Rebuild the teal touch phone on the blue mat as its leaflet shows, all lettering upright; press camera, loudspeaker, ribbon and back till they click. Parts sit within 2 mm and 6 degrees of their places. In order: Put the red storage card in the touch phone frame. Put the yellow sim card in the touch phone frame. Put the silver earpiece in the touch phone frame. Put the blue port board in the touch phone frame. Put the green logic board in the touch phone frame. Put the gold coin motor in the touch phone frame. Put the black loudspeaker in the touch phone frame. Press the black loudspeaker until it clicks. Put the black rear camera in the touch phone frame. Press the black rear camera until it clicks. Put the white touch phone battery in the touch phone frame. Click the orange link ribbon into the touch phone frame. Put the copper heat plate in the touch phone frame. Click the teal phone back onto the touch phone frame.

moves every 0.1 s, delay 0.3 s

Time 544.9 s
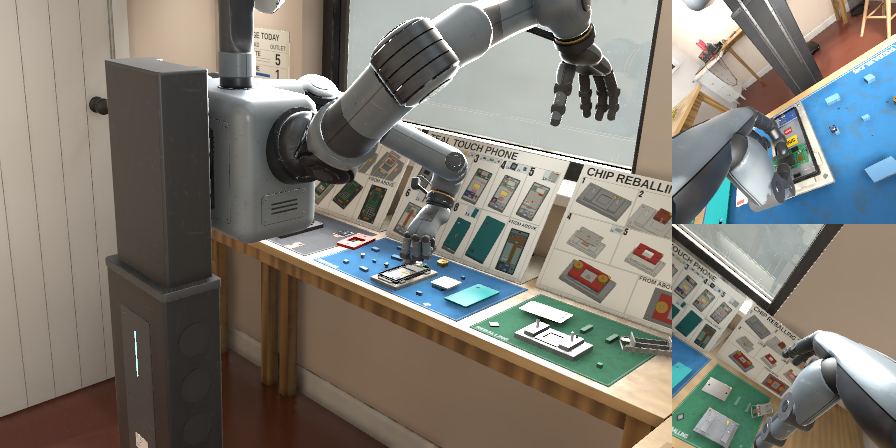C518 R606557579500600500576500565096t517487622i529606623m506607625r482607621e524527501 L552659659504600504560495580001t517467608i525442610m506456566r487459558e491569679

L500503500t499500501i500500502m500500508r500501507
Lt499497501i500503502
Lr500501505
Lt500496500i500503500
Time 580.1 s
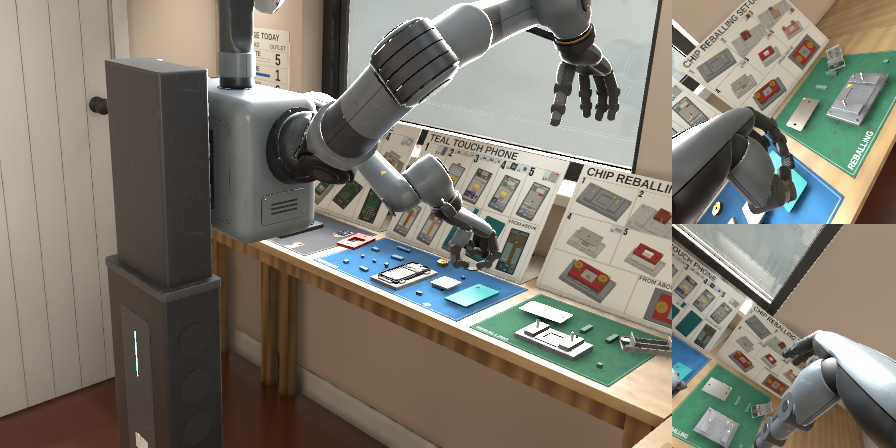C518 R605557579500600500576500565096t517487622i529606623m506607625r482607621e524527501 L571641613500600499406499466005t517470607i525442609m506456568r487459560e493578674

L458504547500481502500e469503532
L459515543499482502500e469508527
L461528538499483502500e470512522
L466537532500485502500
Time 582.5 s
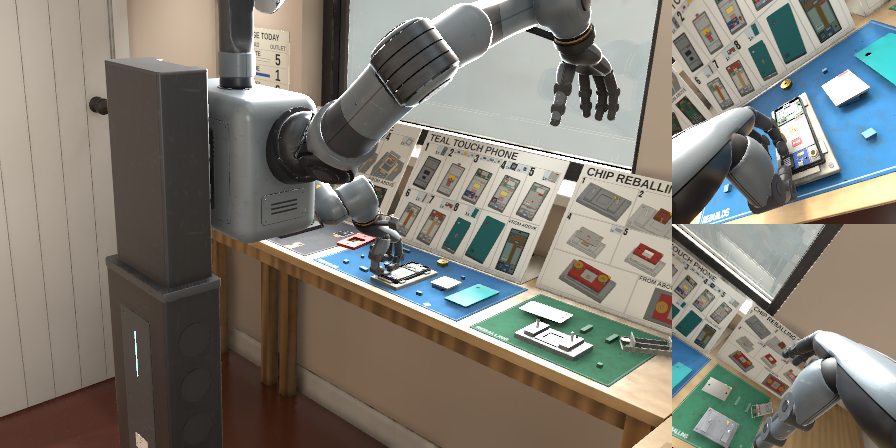C518 R605557579500600500576500565096t517487622i529606623m506607625r482607621e524527501 L532662651496600496442495418005t518470607i525442609m506456571r487460563e463589700

L500500500500502500500i500502499r500500501
L501500500500505500500t500499500
hold
hold
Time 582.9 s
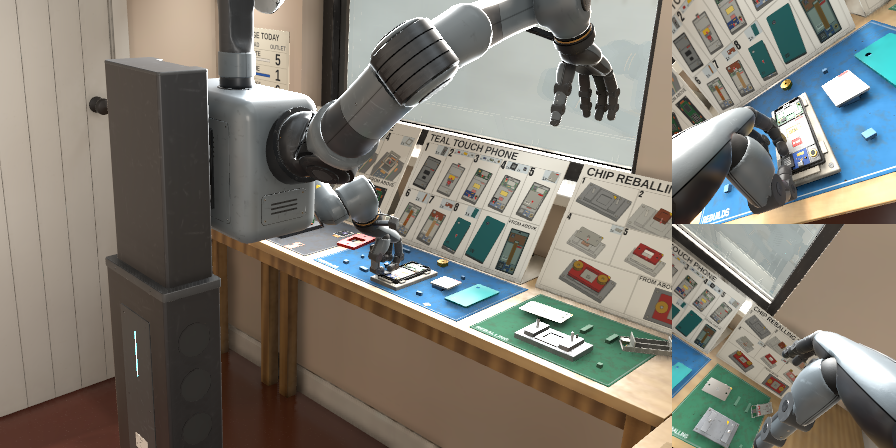C518 R605557579500600500576500565096t517487622i529606623m506607625r482607621e524527501 L532662651496600496442495419005t518470607i525441609m506456571r487460563e463589700

hold
L499501501e502496500
Le501496501
hold
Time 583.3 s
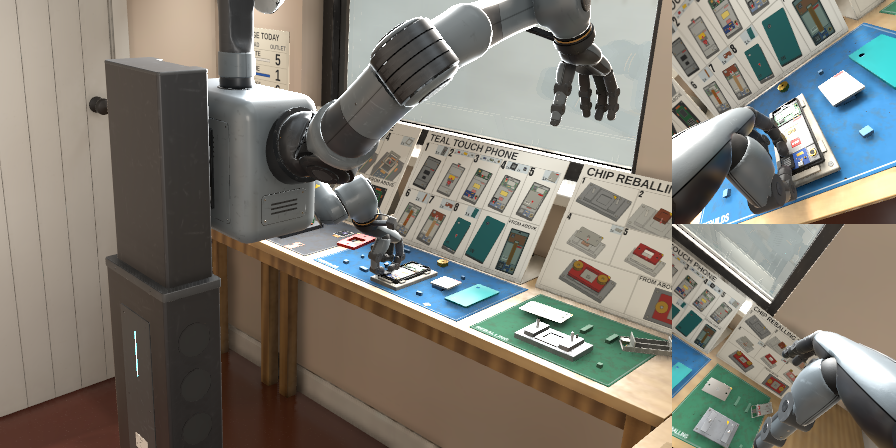C518 R605557579500600500576500565096t517487622i529606623m506607625r482607621e524527501 L532662651496600496439495421005t517470608i525442609m506456571r487460564e462588701

hold
hold
Lt500499500i500501500
Lt500501500i500499500
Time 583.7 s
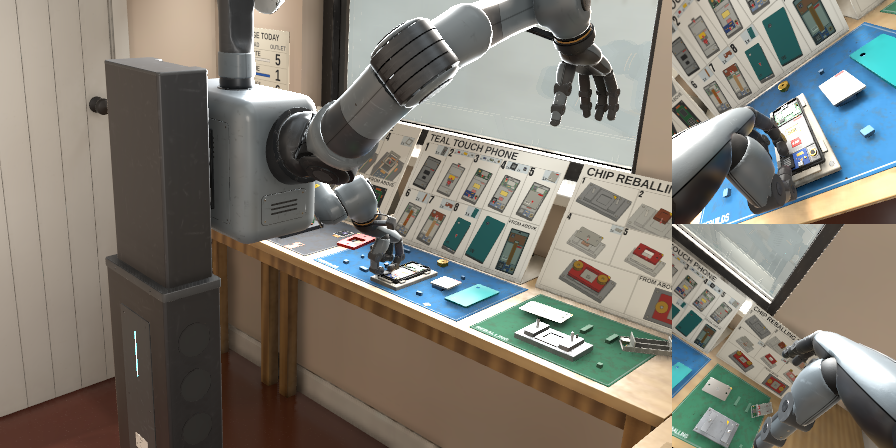C518 R605557579500600500576500565096t517487622i529606623m506607625r482607621e524527501 L532662652496600496439495421005t517470608i525442609m506456571r487460564e463587701

Lt500502500i500498500
hold
Lt500502500
Li500499500
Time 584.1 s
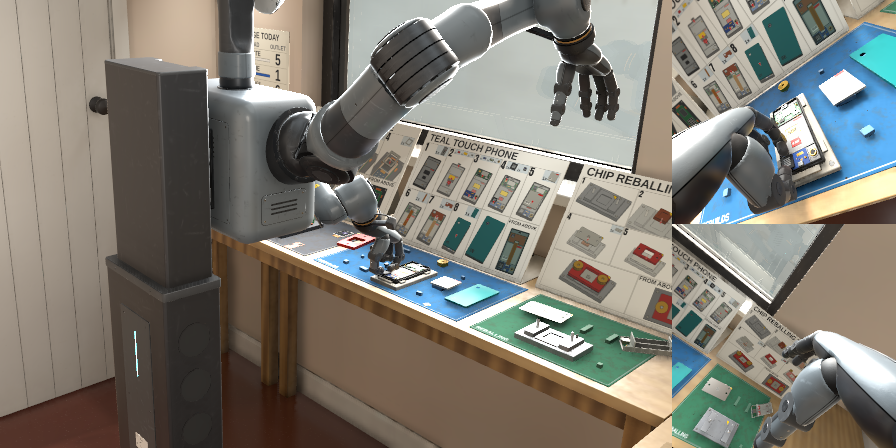C518 R605557579500600500576500565096t517487622i529606623m506607625r482607621e524527501 L532662652496600496439494421005t517471607i525441609m506456571r487460564e463587701

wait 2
L500498500t500501501
L499495500501500500500
L497492501501500499500t500499501i500498500m500500501r500500501
L495490501501500498500t500497500m500500502r500500502
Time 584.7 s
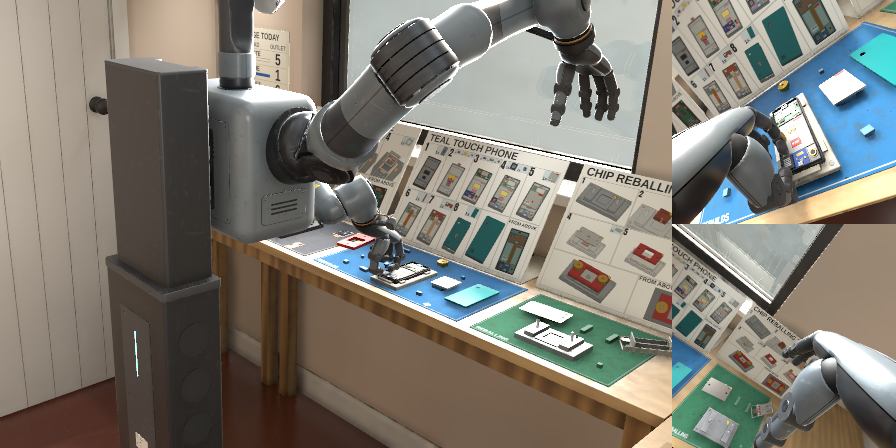C518 R605557579500600500576500565096t517487622i529606623m506607625r482607621e524527501 L532662652496600496439494421008t517473607i525439609m506456571r487460564e463587701

L494489501502500498500m500500503
L494490501502500498500
L495493501502500498500r500500501
L496496501t500499500
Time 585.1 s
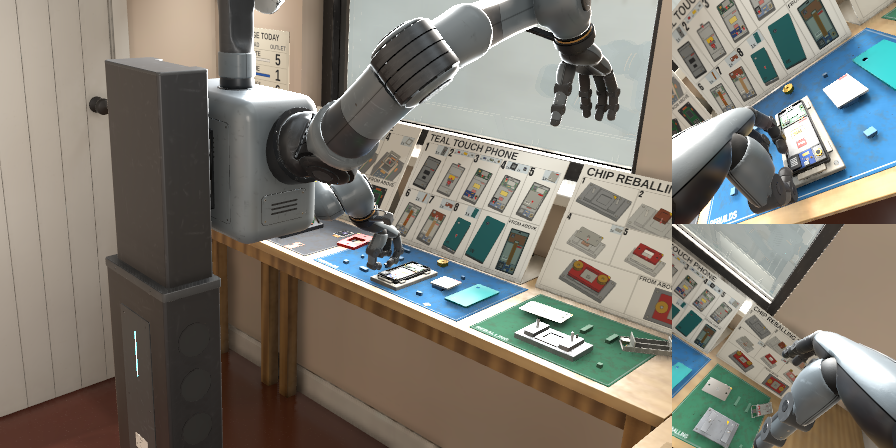C518 R605557579500600500576500565096t517487622i529606623m506607625r482607621e524527501 L530658652498600497439497421008t517471608i525438609m506456573r487460565e462586702

L498498500501500500500
hold
hold
hold
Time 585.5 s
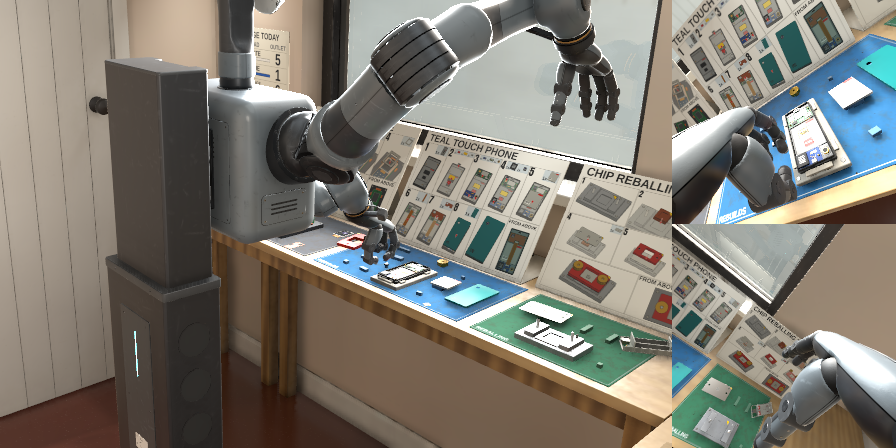C518 R605557579500600500576500565096t517487622i529606623m506607625r482607621e524527501 L528656652500600500439500421007t517470608i525437609m506456574r487460566e460585703

L500503497498500501500
L499506494496500503500
L499509493495500504500
L499511493495500504500
L500509495497500503500
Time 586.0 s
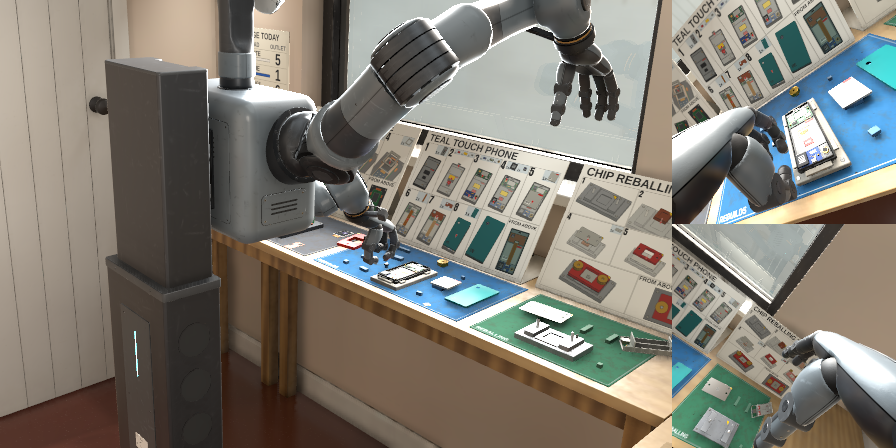C518 R605557579500600500576500565096t517487622i529606623m506607625r482607621e524527501 L529656652500600499439499421007t517470608i525437609m506456574r487460566e461585703

L500506497
hold
hold
hold
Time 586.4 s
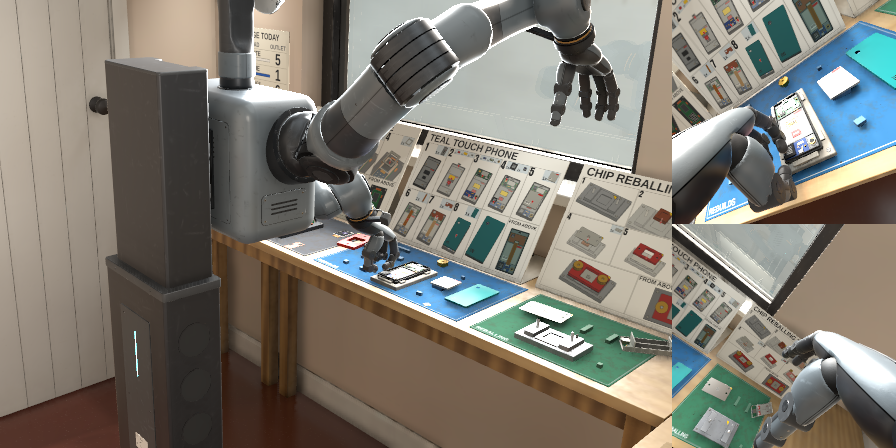C518 R605557579500600500576500565096t517487622i529606623m506607625r482607621e524527501 L528660649494600493439491421007t517470608i525437609m506456574r487460566e461587702

L500501500
L500504500
L500507500
L499508499
L498508499
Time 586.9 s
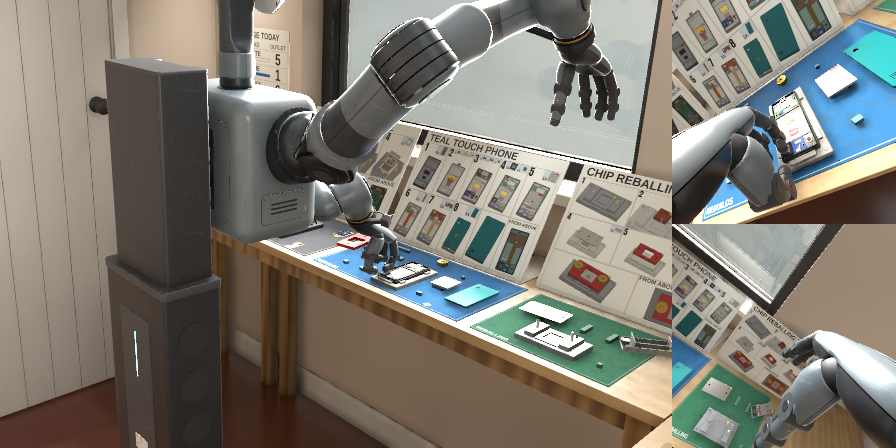C518 R605557579500600500576500565096t517487622i529606623m506607625r482607621e524527501 L528661648494600493439491421007t517470608i525437609m506456574r487460566e461588701

hold
L498508499i500498503
hold
L497508499i500496504
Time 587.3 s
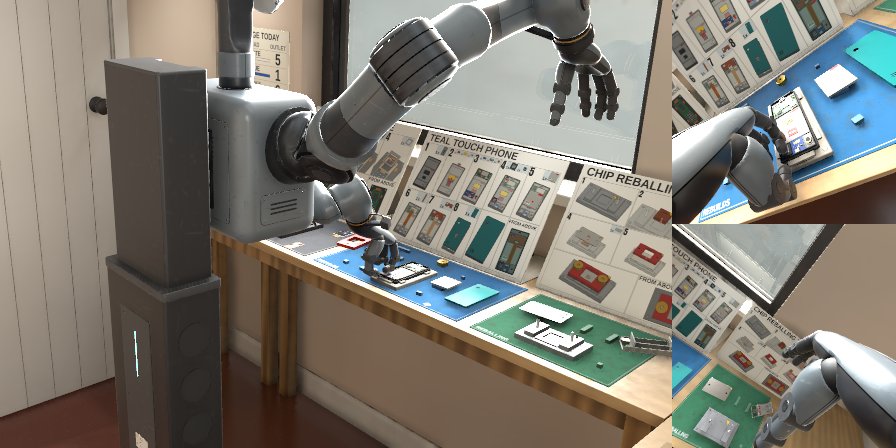C518 R605557579500600500576500565096t517487622i529606623m506607625r482607621e524527501 L528662649495600493439492421006t517470608i525439607m506456574r487460566e461589701

L497508499
L497509499499500502500i501495505
hold
L497509499
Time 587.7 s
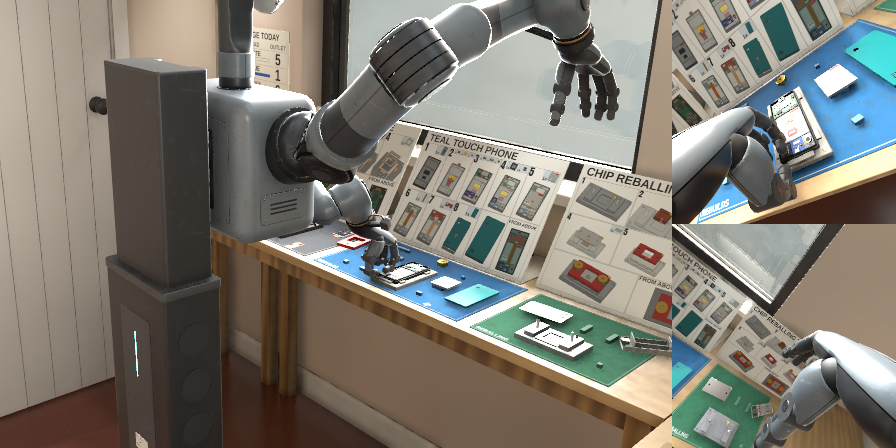C518 R605557579500600500576500565096t517487622i529606623m506607625r482607621e524527501 L528662649496600493439492421005t518470608i525440607m506456574r487460566e461589701

Li501494506
hold
Li501493506
L498505499
